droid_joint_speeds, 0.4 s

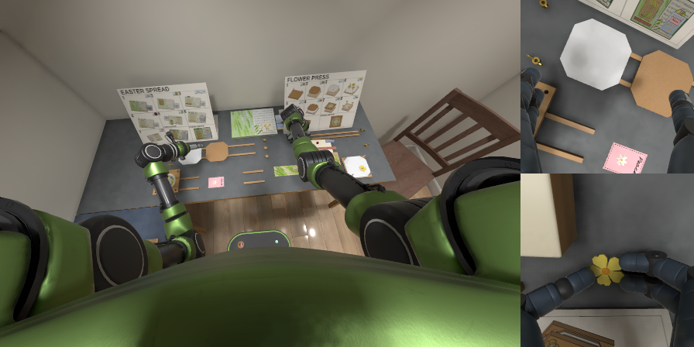R joints -2 37 41 -41 -78 -85, 670 -268 0, -1 -1 -100, -11 99 -1, 22, tips 0 -20 129, 12 19 130, -12 19 130. L joints 21 0 111 45 -85 85, 558 309 132, 47 9 -88, 33 -94 8, 126, tips 0 75 145, 12 -74 147, -12 -74 147. Torso joints 668. Base. Camera 94 -5 851, 41 -4 -91, -9 -100 0

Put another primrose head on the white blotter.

[0.06, -0.15, 0.50, 0.10, -0.34, 0.13, 0.95, 0.000, 0.000, 0.000, 0.000, 0.000, 0.000, 0.000, 0.000, 0.000, 0.00, 0.00, 0.00, 0.00, 0.00, 0.00, 0.00, 0.000, 0.000, 0.000, 0.000, 0.000, 0.000, 0.000, 0.000, 0.000, 0.000, 0.000, 0.000, 0.000]
